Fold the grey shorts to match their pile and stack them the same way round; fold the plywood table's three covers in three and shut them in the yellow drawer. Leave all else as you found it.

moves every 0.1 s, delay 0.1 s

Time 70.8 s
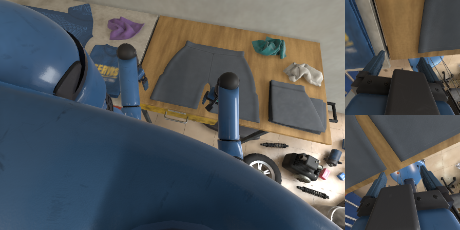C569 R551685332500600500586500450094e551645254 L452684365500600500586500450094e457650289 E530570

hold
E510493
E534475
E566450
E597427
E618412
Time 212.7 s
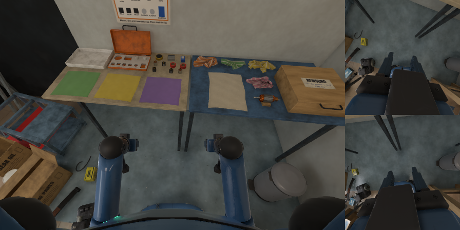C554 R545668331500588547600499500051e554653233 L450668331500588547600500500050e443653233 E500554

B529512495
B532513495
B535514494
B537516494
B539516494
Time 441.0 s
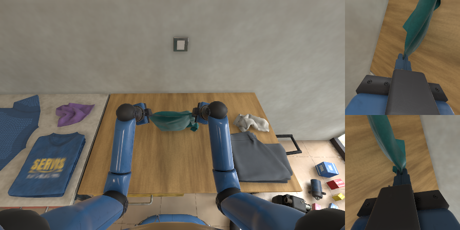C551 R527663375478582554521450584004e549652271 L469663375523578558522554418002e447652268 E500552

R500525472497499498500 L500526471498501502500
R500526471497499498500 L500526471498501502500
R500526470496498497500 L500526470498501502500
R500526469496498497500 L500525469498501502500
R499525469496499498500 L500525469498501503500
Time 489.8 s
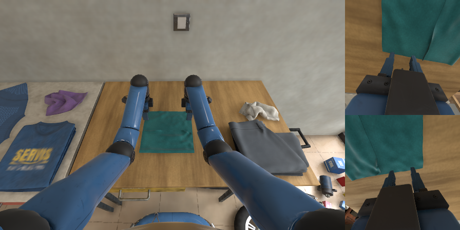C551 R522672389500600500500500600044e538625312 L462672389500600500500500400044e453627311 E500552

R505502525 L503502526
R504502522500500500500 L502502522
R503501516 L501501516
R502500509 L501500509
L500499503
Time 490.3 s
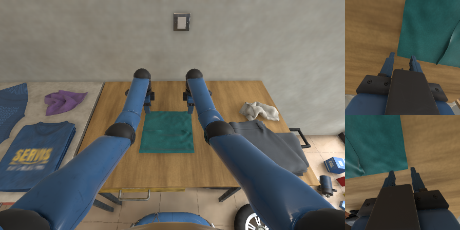C551 R524673399500600499500501600044e538613321 L463673400500600499500499400044e454615320 E500552

hold
hold
hold
hold
R499503500 L500503500
R499506500 L500506500
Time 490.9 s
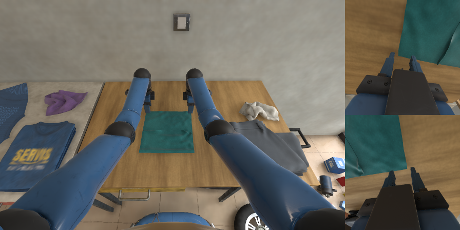C551 R524673400500600500500500600044e538613321 L463673400500600500500500400044e453615321 E500552

R499509501 L499509500
R499511500 L499512500
R499512500 L499512501
R499511500 L500510500
R499508500 L500508500
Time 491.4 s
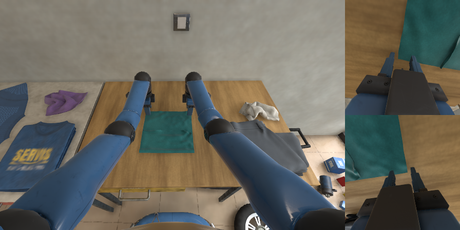C551 R523679400500600500500500600044e538612322 L463679400500600500500500400044e453614321 E500552

R500506500 L500507500
R500505500 L500506500
R500505500 L500505500
R500504500 L500503500
R500502500 L500502500
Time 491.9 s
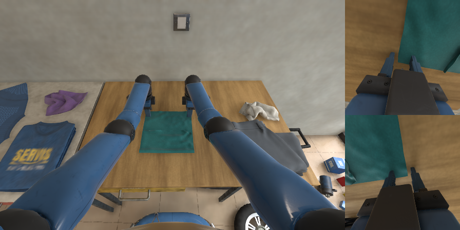C551 R523683400500600500500500600044e538611323 L463683400500600500500500400044e453613322 E500552

hold
hold
R500503500500500500492 L500502500500501500493
hold
hold
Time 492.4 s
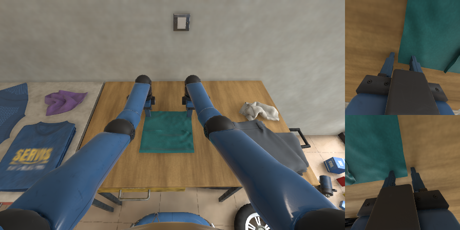C551 R523683400500600499500501600036e538610324 L463683401500600500499500400038e453613322 E500552

hold
R500502500500500500490 L500502500500500500491
R500502500500500500490
hold
hold
R500502500500500500490 L500502500500500499490
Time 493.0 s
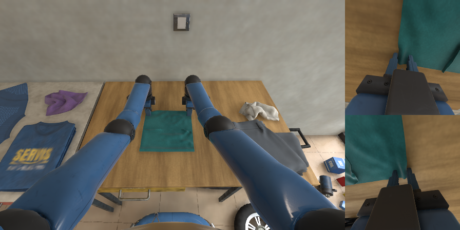C551 R523683400500600499500501600026e538610324 L463683400500600500499500400028e453613322 E500552

R500502500500500500490 L500501500500500499490
R500502500500500500490
R500502500500500500495
R500502500500500500504
hold
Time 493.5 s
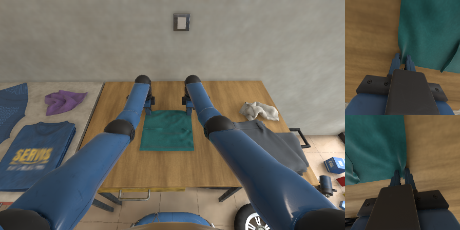C551 R523683400500600499500501600016e538610324 L463683400500600500499500400018e453614322 E500552

L500502501500500500503
hold
R500502500500500500490 L500501500500500500491
R500502500500500500490 L500501500501500500491
R500502500500500500490 L500501500500500500490
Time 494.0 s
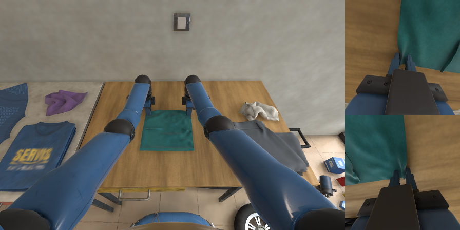C551 R523683400500600499500501600020e538610324 L463683400500600500499500400021e453613322 E500552

hold
R500502500500500500491 L500502501500500500504
hold
hold
hold
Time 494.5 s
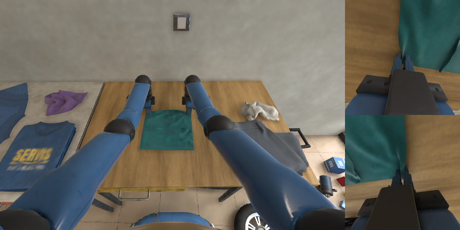C551 R523683400500600499500501600008e537610324 L463683401500600500499500400012e453613322 E500552

R500502500500500500495 L500501500500500500494
L500501500500500500494
L500501500500500500494
hold
hold
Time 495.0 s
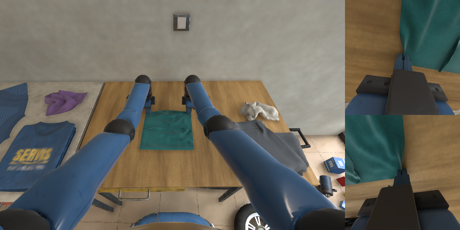C551 R523683400500600499500501600003e537610324 L463683401500600500499500400003e453613322 E500552

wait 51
R500499498501500500500 L500498499501500500500
R500495497502500500500 L500495497502500500500
R500490495503500500500 L500489495503500500495
R500485492503500500500 L500484493504500500500
R500482490504500500500 L500482490504500500500
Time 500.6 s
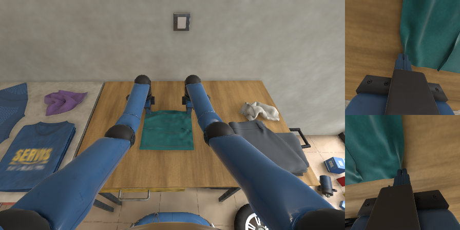C551 R523680399500600502500498600003e538616319 L463680399500600503499503400003e453619318 E500552

R499481490505500500500 L499482489504500500500
R499484489505500500500 L499483489505500500500
R500486489505500500500 L499486489505500500500
R500488489504500500500 L500488489504500500500
R499489488504500500500 L500489488504500500500
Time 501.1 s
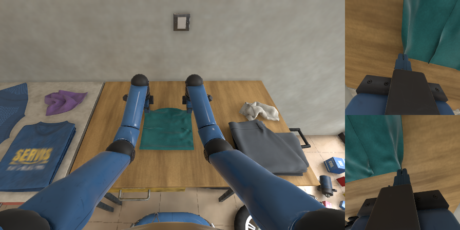C551 R523670393500599513500487599003e539629308 L462670393500599513499513401002e452631307 E500552

R499490486505500500500 L500490487505500500500
R500491485505500500500 L500491485505500500500
R500491484505500500500 L500491484505500500500
R500492483505500500500 L500492483505500500500
R501493482505500500500 L500493483505500500500
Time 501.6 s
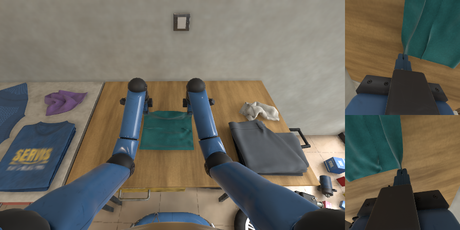C551 R522666386500598521500479598003e540636300 L462665386500598521499521402002e452637300 E500552

R501494483505500500500 L500494483505500500500
R500496484504500500500 L500496483505500500500
R499498484504500499500 L500498484505500500500
R499500484505500499500 L500500484504500500500
R500502484504500500500 L500502484504500500500
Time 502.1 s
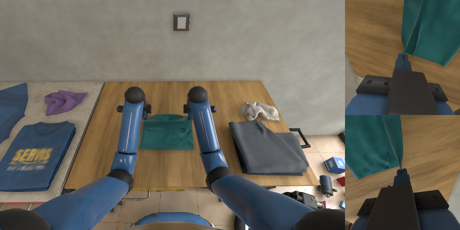C551 R522663375501595531500469595003e541644287 L462663375500595532499532405002e451645286 E500552

R500503484504500500500 L500504484504500500500
R500505484504500500500 L500505484504500500500
R500507483504500500500 L499507484504500500500
R500508484504500500500 L499508484504500500500
R500508485504500500500 L500508484504500500500
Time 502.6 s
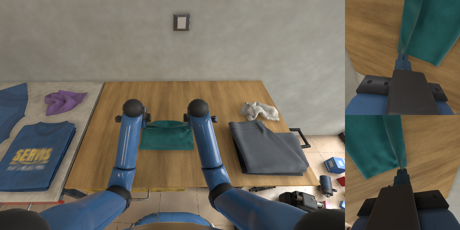C551 R522665367500593538500462593003e543649278 L462665367500592538499538408002e450650276 E500552

R500509485503500500500 L501509486503500500500
R500509486503500500500 L500509487503500500500
R500508488503500500500 L500508488503500500500
R500509489502500500500 L500509488502500500500
R500509489502500500500 L500510489502500500500
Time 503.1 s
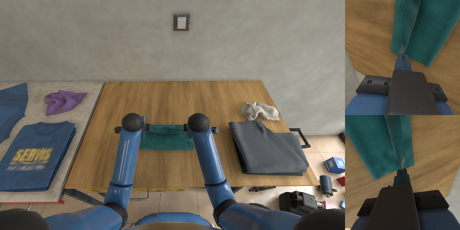C551 R522670359500590544500456590003e546653264 L462670359500590544499544410002e448654262 E500552

R500510489 L500511490
R500511490501500500500 L500511489501500500500
R500511491 L500510490501500500500
R500510491501500500500 L500509492502500500500
R500507494 L500507494
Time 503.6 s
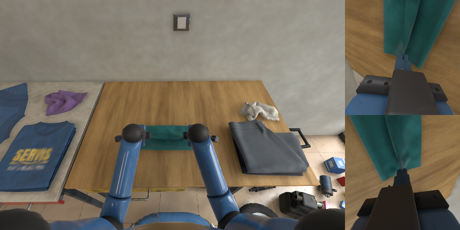C551 R522676353500589545500455589003e548654258 L462676354500589546499546411002e447655255 E500552

R500504496501500500500 L500505497
R500502499
R500501500
hold
hold
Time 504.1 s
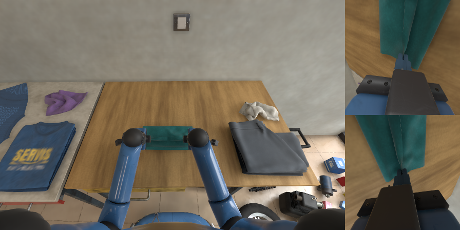C551 R522678352500589547500453589003e549655255 L462678352500588547499547412002e446655251 E500552

R500500498499500500500 L500500498499500500500
R500500497498500500500 L499500497498500500500
R501500497497500500500 L499500496496500500500
R501500495495500500500 L499501495495500500500
R500501494493500500500 L499501494494500500500
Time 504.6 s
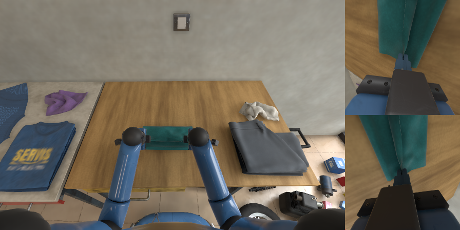C551 R523678350500590543500457590003e549655255 L462678351500590543499543410002e446655253 E500552

R500501494493500500500 L499501494493500500500
R500501495493500500500 L499501495493500500500
R500501496492500500515 L499501496493500500514
R500502498492500500506 L500502498492500500506
R500503499492500500511 L500502499492500500512
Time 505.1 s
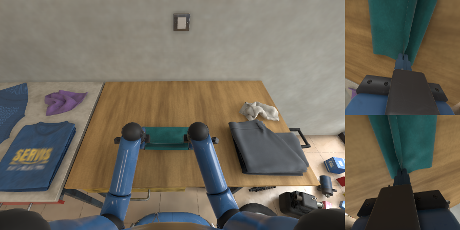C551 R523679348500596528500472596009e547654261 L461679348500596529499529404002e447654259 E500552

R500502499493500500500 L500502499493500500500
R500501498495500500500 L500502498494500500500
R500500497497500500500 L500501496
R501500495 L500499495
R500500493 L500499493
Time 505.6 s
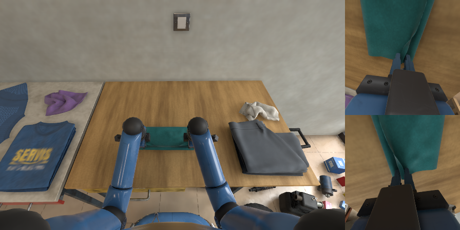C551 R523680346500598520500480598014e546653264 L461680346500598521499521402014e448654261 E500552

R500500491 L500500491
R500500490 L500500490
R500500489 L500500490
R500500489 L500500490
R500499490500500500507 L500499490500500500506
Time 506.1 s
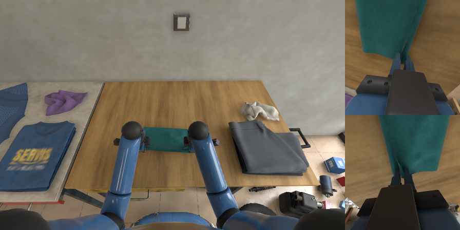C551 R523680341500598520500480598014e547654261 L461680342500598521499521402014e447654258 E500552

R500495491502500500500 L500495491501500500500
R500490491504500500513 L500490491504500500513
R500485491506500500500 L499485490506500500500
R500480491508500500511 L500480491508500500506
R500478492509500500500 L500478492509500500500
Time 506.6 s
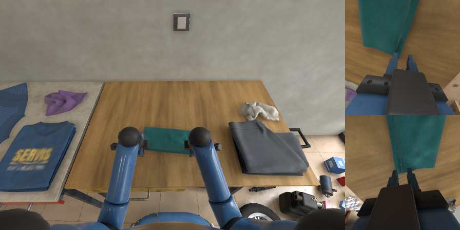C551 R523675336500596528500472596033e549655255 L461675336500596528499528404033e446655251 E500552

R500479493509500500507 L500479493509500500507
R500483495507500500500 L500483495507500500500
R500488497505500500500 L500489497505500500500
R500494499 L500495499
hold
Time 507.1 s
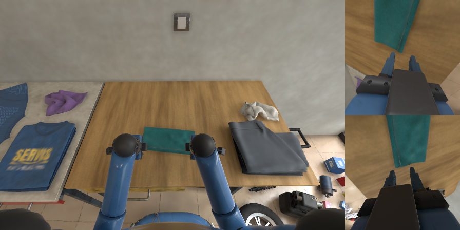C551 R523665333500591540500460591040e551655249 L461666333500591541499541409040e444655244 E500552

L500500500
hold
L500500500500500500492
R502500502500501501500 L501501504
R504499506500503501500 L503502509499500500485
R507499513500506502500 L504504516498500500500
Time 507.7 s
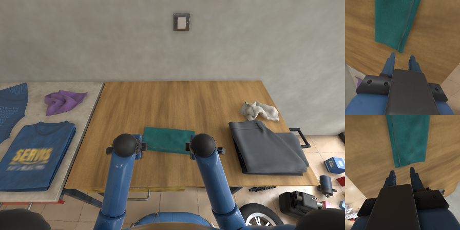C551 R523665334500591540502460591040e551655250 L462666335500591540499540409026e445655247 E500552

R510499518500508503500 L506506522498500500493
R513498523500510503500 L507508526498500500500
R515498526500512504500 L507509528498500500493
R517497529500514504500 L507509527498500500500
R519497532500515504500 L507509524498500500496
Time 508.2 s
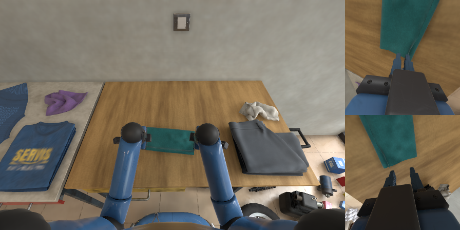C551 R529665344501592540519460590040e549654257 L465670346500593537499537407011e447654257 E500552

R519497533501516505500 L506509519498500500500
R519497533501516505500 L504509514
R519496532500515505500 L502508508
R519496531500515505500 L501508504
R518497530501514504500 L501509502
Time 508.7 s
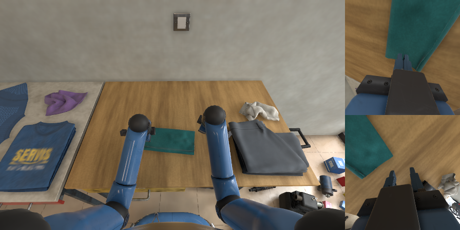C551 R540663363505592539548464580040e548651273 L467675356500594534499534406005e449653265 E500552

R516497527501513504500 L501509502
R513497523501511504500 L500509502
R511498519500509503500 L500508502
R508499513500506502500 L500506501
R505498508501504501500 L500503500
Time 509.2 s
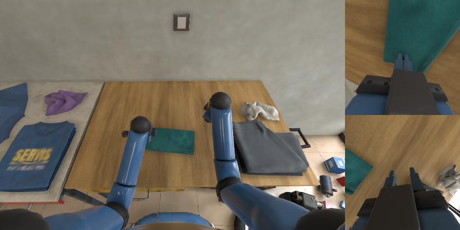C551 R548662378507592538569469565040e550646286 L468681357500594534499534406005e449653265 E500552

R502499504
R500499501
L500500500
hold
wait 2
R502499502500502500500 L498500500
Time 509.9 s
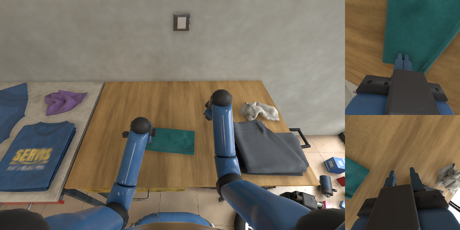C551 R549662379507592538571468563040e550646287 L468681358500594534499534406005e449653264 E500552

R504499504500504501500 L495500500
R508499507500506502500 L490500500
R511499510500508503503 L485500500
R513499512500511504500 L480500499
R516499514500513504500 L477500499
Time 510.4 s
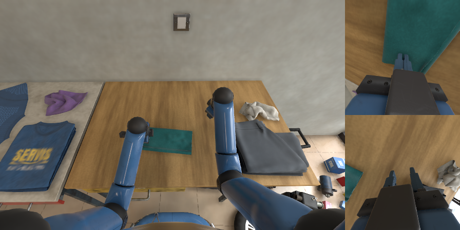C551 R553662383508592537578471555040e551643291 L462681358500594534499534406005e448653263 E500552

R518498515500514505500 L473500499
R519498515500515505500 L470500500
R519498515500515505500 L468500500
R520498515500514504500 L466500499
R519499513501513504503 L464500499
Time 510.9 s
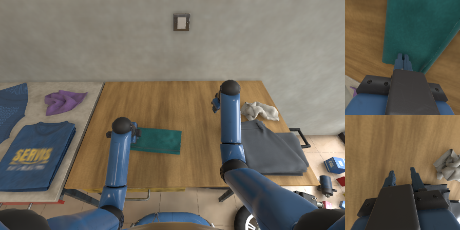C551 R564661392509593535593480531043e555638299 L446681357500594534499534406005e444654262 E500552

R518499511501512504500 L463500500
R518499509500512504500 L462500500
R519499508500511504500 L462500499
R520500507500511503500 L462500499
R523499507500512503500 L462500499
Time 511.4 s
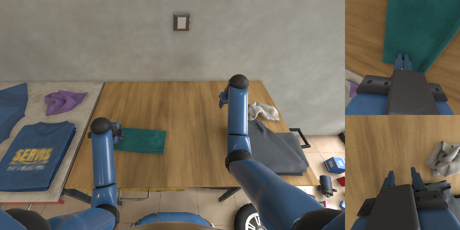C551 R574661397510594533599487508046e560633305 L425681357501594534499534406005e440653264 E500552

R524499507500512504500 L463500499
R525499506501512504500 L465500500
R525500505501511504500 L467500500
R524500505500511504503 L470499499
R522499504500510503500 L473500499
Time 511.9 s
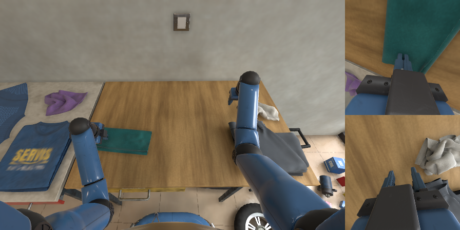C551 R587661401510595531599494488046e565630308 L407681357501594534499534406005e436652267 E500552

R521499503500509502500 L476500500
R518500502500508502500 L479499500
R515499503500507502500 L483500499
R511499502500505502500 L489500499
R507499501 L493500500
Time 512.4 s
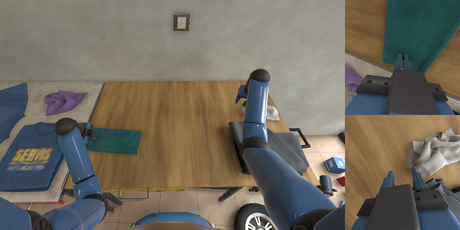C551 R597661403510595529596499471049e571625311 L394681356501594534499534406005e431651270 E500552

R503500500501501500500
L499500500
hold
hold
hold
L500496500500499499500
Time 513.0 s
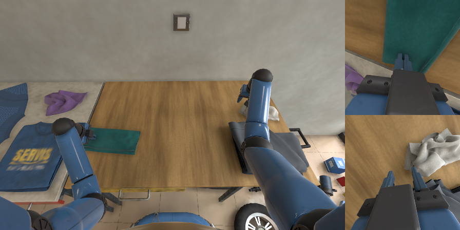C551 R599661403510595529595500469049e572625311 L393681356500594534499534406005e430651270 E500552

R500501500499501500497 L500493500500498497500
R500502500499502500500 L501490500499497495500
R500503500500502500500 L502489499499497493504
R501504500500503500500 L504489501499496492500
R502505499500504500497 L508489503499496492506
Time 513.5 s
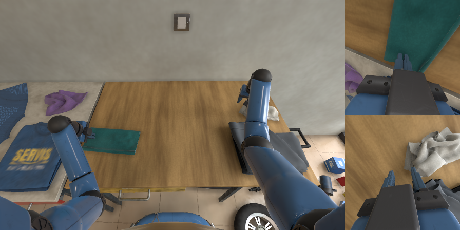C551 R599662403511595528594500466046e572624312 L393677356507594533507533406005e428649273 E500552

R502505500500504500500 L513489504499495491500
R501507500500504501500 L517489506498494489504
R501507500499505501500 L522489508498493488500
R502507499499506500497 L525490509498493487503
R502507500500505500500 L528489510499493486500
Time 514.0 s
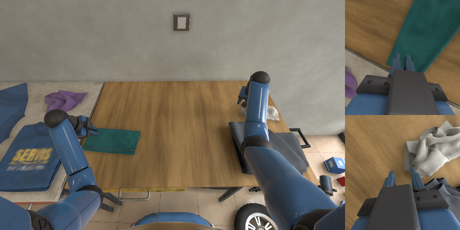C551 R600666403512596526591500458040e571624312 L403671360522592532524527407018e426648277 E500552

R502508500500505500500 L529489510499492486503
R502507500500506500500 L531489511498492486500
R501507500499505500497 L531490511498493486504
R501507500499505500500 L531491511498493487500
R502506500500505500500 L530491511499493487503
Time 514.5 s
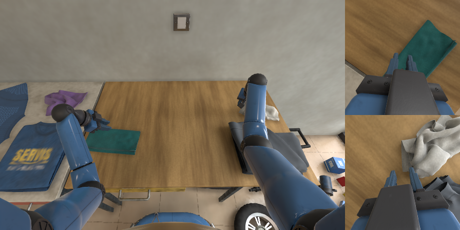C551 R601670403515596524586500449037e571623313 L418666365539586534542516411025e428647280 E500552

R502505500500504500500 L528491511499494488500
R502505499500504500497 L525493509499495489504
R501504500500503500500 L521494508499495491500
R500503500500502501500 L517495506499496493503
R500502500500502501500 L513496504500497495500
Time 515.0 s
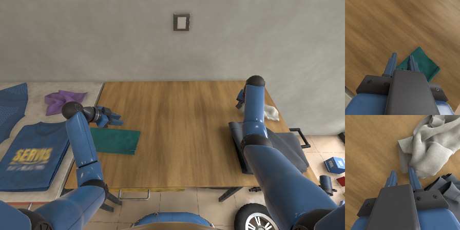C551 R602673403516596523582500443034e571623313 L433661371553576537555503416035e430647281 E500552

L508498502500498497500
L503499501
R500500500500500500497 L500499501500500499500
L500499500
hold
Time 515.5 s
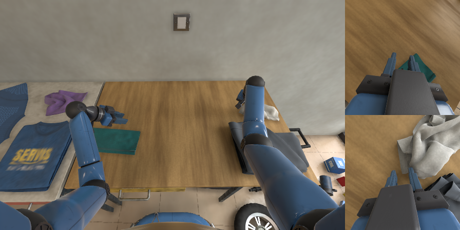C551 R602674403516596522581500441034e571622313 L436661372555574538557500418035e431647281 E500552

hold
hold
hold
hold
R500502499499500499500
R500504499498500498500
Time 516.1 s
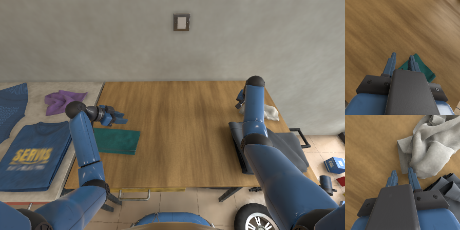C551 R602674403516596522581500441031e571622313 L436661372555574538557500418035e431647281 E500552

R500507499498500497500
R500509499498500497500
R500509499498500497500
R500508499 L500500500
R499508500
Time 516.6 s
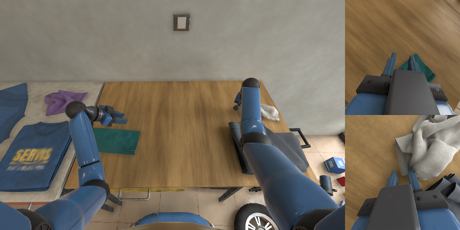C551 R602679403521596518581493441031e570621314 L436661372555574538557500418035e431647281 E500552

R500507500500500499500
R500505500
R500504500
R500503500
R500502499
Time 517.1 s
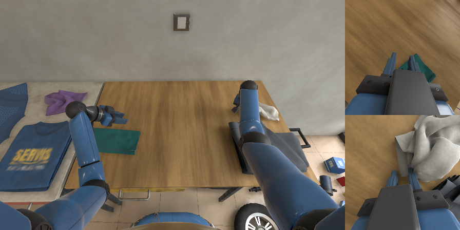C551 R602682403522596518581493441031e570621315 L436661372555574538557500418035e431647281 E500552

R500501499
hold
hold
R500501499499500500493
hold
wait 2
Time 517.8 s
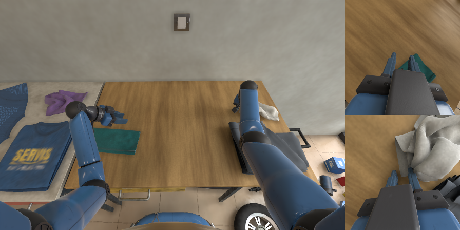C551 R602682403522596518581492441026e570621315 L437661372555574538557500418035e431647281 E500552

hold
hold
R501501500500500500494
hold
hold
hold
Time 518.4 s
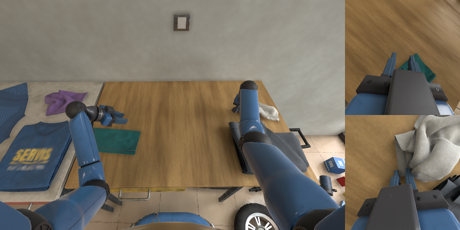C551 R602682403522596518581492441018e570621315 L437661372555574538557500418035e431647281 E500552

R500501500500500500491
R500501500500500500491
R500501500500500500503
hold
R500501500500500500495
hold
R500501500500500501495
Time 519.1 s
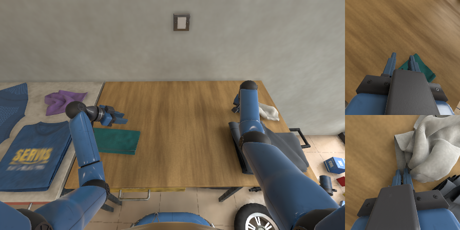C551 R602682403522596518581492441010e570621315 L437661372555574538557500418035e431647281 E500552

R500501500500500501494
R500501500
hold
R500501500500500500495
hold
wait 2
